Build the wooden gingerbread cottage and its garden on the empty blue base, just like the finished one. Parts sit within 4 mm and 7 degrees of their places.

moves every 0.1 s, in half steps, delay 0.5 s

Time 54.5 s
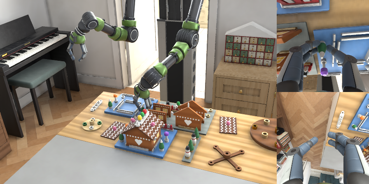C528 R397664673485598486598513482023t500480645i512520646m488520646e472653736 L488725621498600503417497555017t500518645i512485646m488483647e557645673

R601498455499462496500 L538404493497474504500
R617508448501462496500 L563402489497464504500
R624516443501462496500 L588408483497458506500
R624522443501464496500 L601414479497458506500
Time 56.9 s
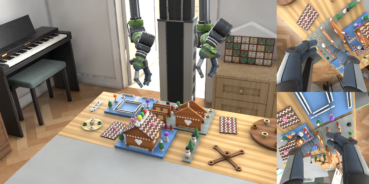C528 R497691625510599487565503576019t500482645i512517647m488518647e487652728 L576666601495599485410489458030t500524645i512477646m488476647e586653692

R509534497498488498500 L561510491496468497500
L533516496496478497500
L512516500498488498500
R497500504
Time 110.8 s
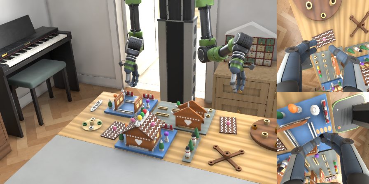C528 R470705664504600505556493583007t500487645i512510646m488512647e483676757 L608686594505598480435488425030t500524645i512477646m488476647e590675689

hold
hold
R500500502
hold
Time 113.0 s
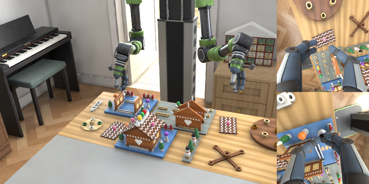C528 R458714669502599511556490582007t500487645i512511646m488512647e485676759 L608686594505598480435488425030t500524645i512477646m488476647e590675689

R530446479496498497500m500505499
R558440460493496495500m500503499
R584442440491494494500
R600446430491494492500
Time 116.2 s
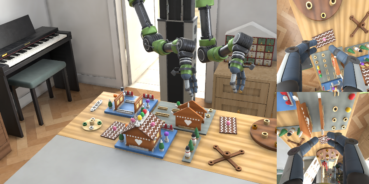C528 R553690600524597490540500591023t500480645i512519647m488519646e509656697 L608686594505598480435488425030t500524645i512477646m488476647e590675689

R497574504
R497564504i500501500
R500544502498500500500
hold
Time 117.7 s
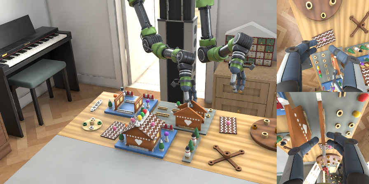C528 R553706599523597489541500591020t500481645i512518646m488518646e508658699 L608686593505598480435488425030t500524645i512477646m488476647e590675689

Rt500504500i500496500m500495500
Rt500504500i500495500m500495500
Rt500504500m500495500
Rt500504500i500495500m500495500
Rt500504500i500495500m500495500
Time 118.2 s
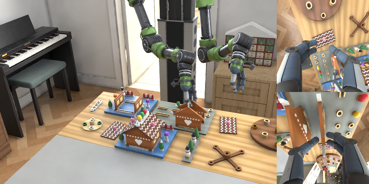C528 R552706600523597489541500591016t500483645i512515646m488516646e508658699 L608686593505598480435488425030t500524645i512477646m488476647e590675689

Rt500499500i500495500m500499500
Rt500506497i500496498m500495498
Rt500514493i500491495m500490495
R500496502t500520490i500487493m500486493
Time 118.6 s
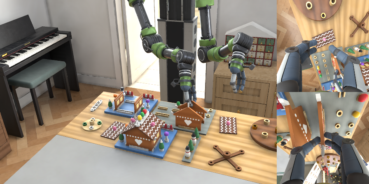C528 R552706600523597489541500591007t500487645i512511647m488511647e508658699 L608686593505598480435488425030t500524645i512477646m488476647e590675689

R498480502t500518491
R495458505
R479430517502500500500t500517492
R460410529
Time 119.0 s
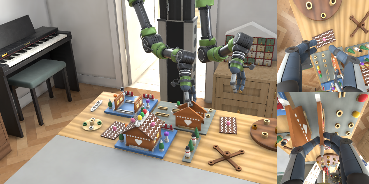C528 R552706600523597489541500591004t500488645i512509646m488509646e508658699 L608686593505598480435488425030t500524645i512477646m488476647e590675689

R437404546
R418408559504500503500
R404416568
R398426573504498503500
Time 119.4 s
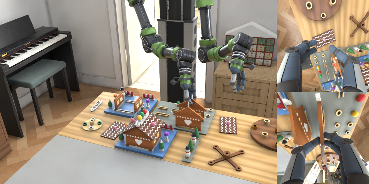C528 R552700600523597489541500591002t500489644i512509646m488509646e508658699 L608686593505598480435488425030t500524645i512477646m488476647e590675689

R393436576504498503500
R391444578506498503500
R388452580
R386458581
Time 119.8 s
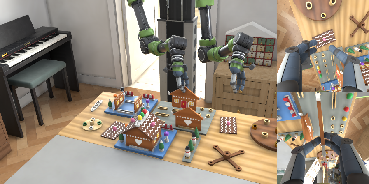C528 R539685608523597490541499591002t500489644i512509646m488509646e502662704 L608686594505598480435488425030t500524645i512477646m488476647e590675689

R384466583504500503500
R381472584506500503500
R381484584
R381494584506500503500
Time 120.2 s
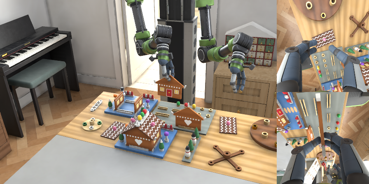C528 R519674622522597492541498591002t500489644i512509646m488509646e495667711 L608686593505598480435488425030t500524645i512477646m488476647e590675689

R382512582
R386530581504498503500
R400558571504498503500
R418584561504498503500
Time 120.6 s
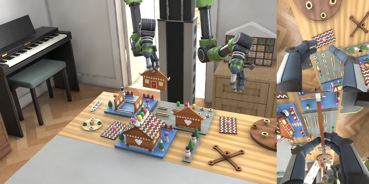C528 R502670634521598494541497591002t500489644i512509646m488509646e487671719 L608686594505598480435488425030t500524645i512477646m488476647e590675689

R446606539504500503500
R471616523
R490602510
R497578506
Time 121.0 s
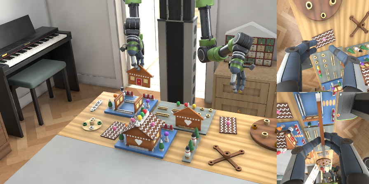C528 R483674648520598496540495592002t500489644i512509646m488509646e482675732 L608686593505598480435488425030t500524645i512477646m488476647e590675689

R500546502
hold
hold
hold
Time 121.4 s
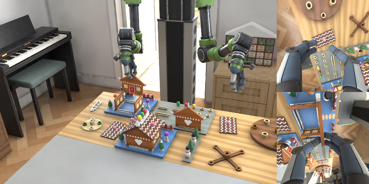C528 R476693653519598498540494592002t500489644i512509646m488509646e482677746 L607686594505598480435488425030t500524645i512477646m488476647e590675689

hold
R498500498500498500500
R497504493502498500500
R497506493
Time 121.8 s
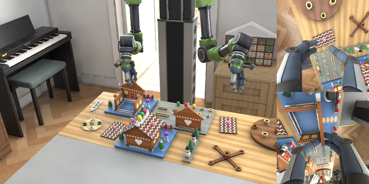C528 R476699653519598498540494591002t500489644i512509646m488509646e482677749 L607686593505598480435488425030t500524645i512477646m488476647e590675689

R498506498t500516493i500486494
R500510502
R501514504
R506512501
R506508499
R498508502496500491500
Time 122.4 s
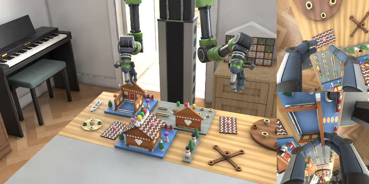C528 R475700651518598499539493592002t500489644i512509646m488509646e482677747 L607686593505598480435488425030t500524645i512477646m488476647e590675689

R486512508493500484500
R482514511493500484500
R488514510
R493510505
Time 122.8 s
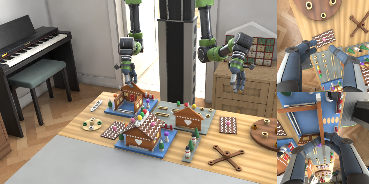C528 R476702651518598499539494592002t500489644i512509646m488509646e482677748 L608686594505598480435488425030t500524645i512477646m488476647e590675689

hold
hold
hold
hold
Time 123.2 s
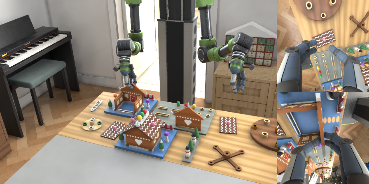C528 R474704652525597496539494592002t500489644i512509646m488509646e483677751 L607686593505598480435488425030t500524645i512477646m488476647e590675689

hold
R500498502t500508497i500493497m500493497
Rt500501500i500499500m500499500
R500496502t500499500i500501500m500501500
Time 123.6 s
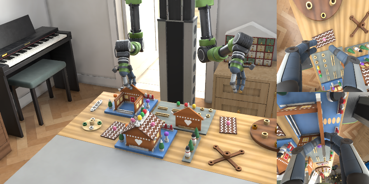C528 R474705652526596496539494592002t500489644i512509646m488509646e483677751 L607686594505598480435488425030t500524645i512477646m488476647e590675689

R500492502t500497500i500503500m500502500
R500478502t500496499i500504499m500503499
R502458502t500494500i500507500m500507500
R502426502
R505398497500500502500t500497501
R519382485
R536382468499500504500m500501500
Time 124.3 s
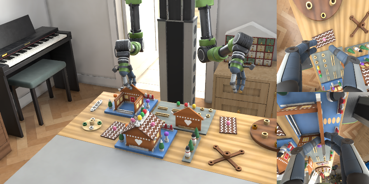C528 R474703652526596496539494592009t500486645i512512646m488511646e483677751 L607686593505598480435488425030t500524645i512477646m488476647e590675689

R559398445499500504500
R578418429499500504500
R590442417501500504500
R597462410501500504500
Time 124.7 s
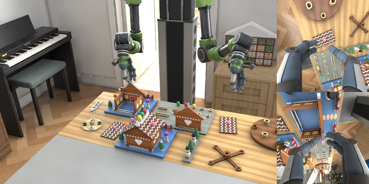C528 R475689651525597495539494592019t500481645i512518647m488517647e482676744 L607686594505598480435488425030t500524645i512477646m488476647e590675689

R602478407499500504500
R604488407497502504500
R602496407497502504500
R602504407
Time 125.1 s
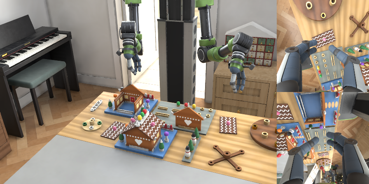C528 R488673638522597495539495592020t500481645i512518647m488518647e482674726 L607686593505598480435488425030t500524645i512477646m488476647e590675689

R602512407499500504500
R602518407499500504500
R600522406497500504500
R598528408497500504500
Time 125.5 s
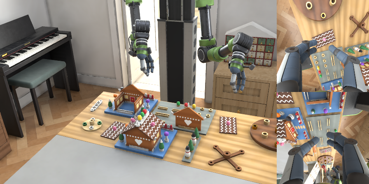C528 R504671624520598495540496592020t500481645i512518647m488518647e489668711 L608686593505598480435488425030t500524645i512477646m488476647e590675689

R597534410497500504500
R595540411497500504500
R590548415497502504500
R580554425497502504500
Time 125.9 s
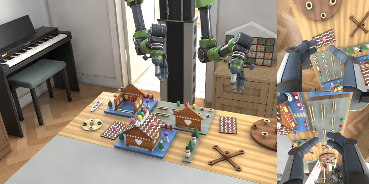C528 R521674607517598496540497592020t500481645i512518647m488518647e498660699 L608686593505598480435488425030t500524645i512477646m488476647e590675689

R558556447497500504500
R534552469497500504500
R514536488
hold
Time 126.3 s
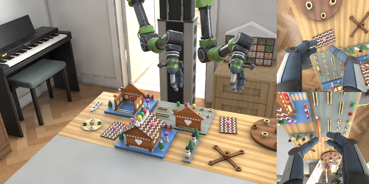C528 R538681591515599495540498592020t500481645i512518647m488518647e507649688 L608686593505598480435488425030t500524645i512477646m488476647e590675689

R498504502
hold
hold
hold
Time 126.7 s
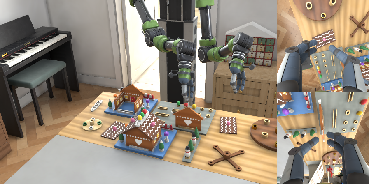C528 R546689584512599495540500592020t500481645i512518647m488518647e512641682 L608686593505598480435488425030t500524645i512477646m488476647e590675689

R498514502
R498532502
R495558503
R495574503500502498500
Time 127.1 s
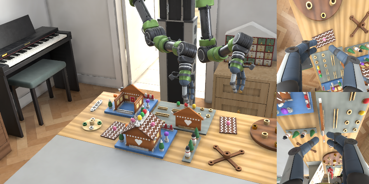C528 R546690584512599494540500591020t500481645i512518647m488518647e512641682 L608686594505598480435488425030t500524645i512477646m488476647e590675689

R497572504
R497556504
R499530504498500500500
R499512504
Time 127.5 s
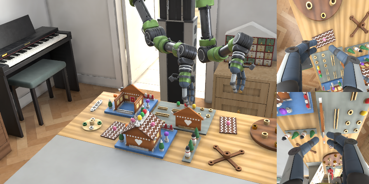C528 R546695583512599494540500592020t500481645i512518647m488518647e512642682 L608686593505598480435488425030t500524645i512477646m488476647e590675689

hold
hold
Rt500504500i500495500m500496500
Rm500495500
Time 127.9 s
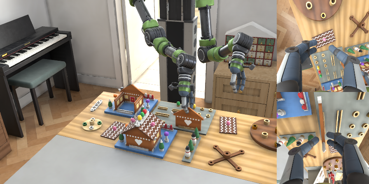C528 R545706583513599494541500591020t500481645i512518647m488518647e512641682 L608686593505598480435488425030t500524645i512477646m488476647e590675689

Rt500505500i500495500m500495500
Rt500505500i500494500m500495500
Rt500505500i500494500m500495500
Rt500505500i500494500m500495500
Rt500499500i500499500m500494500
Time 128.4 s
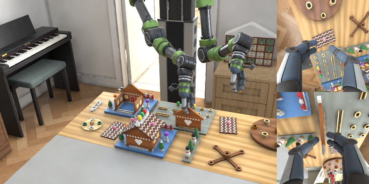C528 R546706584513599494541500591016t500483645i512516647m488516647e512642682 L608686593505598480435488425030t500524645i512477646m488476647e590675689

Rt500507497i500494497m500495498
Rt500514493i500489494m500490495
Rt500520490i500485493m500487493
R500496502
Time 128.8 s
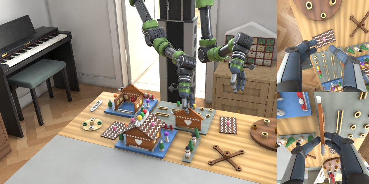C528 R546706584513599494541500591006t500488646i512510647m488511647e512642682 L608686593505598480435488425030t500524645i512477646m488476647e590675689

R498480502
R493460505
R473438515502500500500
R448424529
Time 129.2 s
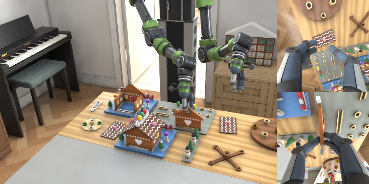C528 R546706584513599494541500591003t500489645i512509646m488509647e512642682 L608686593505598480435488425030t500524645i512477646m488476647e590675689

R422420541504500503500
R406422550504500503500
R394428556
R390434558504498503500
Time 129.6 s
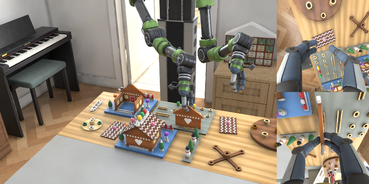C528 R544701584513599494541500591002t500490644i512509647m488509646e511643683 L608686593505598480435488425030t500524645i512477646m488476647e590675689

R388440559504498503500
R386446561506500503500
R383452562
R381456562504500503500t500517492i500485493m500486493
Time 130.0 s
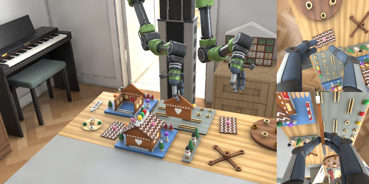C528 R530688591512599496541499591002t500490644i512509647m488509646e503652690 L607686594505598480435488425030t500524645i512477646m488476647e590675689

R379460562504500503500
R377466561504500503500
R377476563
R377486563504500503500
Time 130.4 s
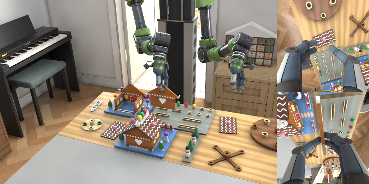C528 R511679601511599497541498591002t500490644i512509647m488509647e495658695 L608686593505598480435488425030t500524645i512477646m488476647e590675689

R379502564506500503500
R383520562
R397550555506500503500
R415578544
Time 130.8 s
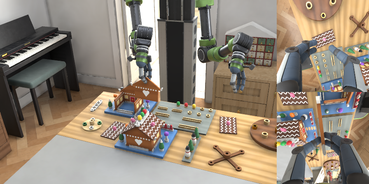C528 R488672612510600499541497591002t500490644i512509647m488509646e486663701 L608686593505598480435488425030t500524645i512477646m488476647e590675689

R446602529
R471612517
R490598508
R497574504
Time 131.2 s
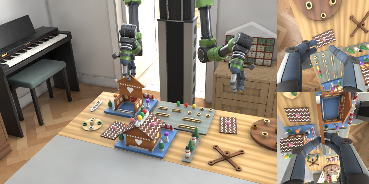C528 R469677622508600502541495591002t500490644i512509647m488509646e479667708 L608686593505598480435488425030t500524645i512477646m488476647e590675689

R500542502500500502500
hold
hold
hold
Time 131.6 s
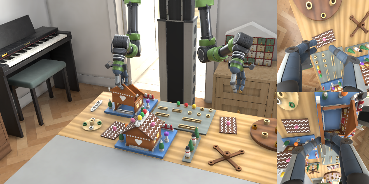C528 R463693625508600503541494591002t500490644i512509647m488509646e478671718 L607686594505598480435488425030t500524645i512477646m488476647e590675689

hold
R504500511502500498500
R507502516504498499500
R505504515
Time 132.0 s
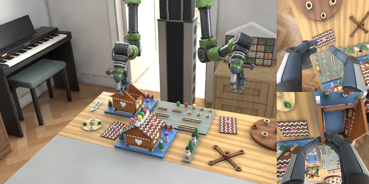C528 R463699625507600503541495591002t500490644i512509647m488509646e478672720 L608686593505598480435488425030t500524645i512477646m488476647e590675689

R503506509
R499510504
R500514502
R504512501
R506508499500500498500
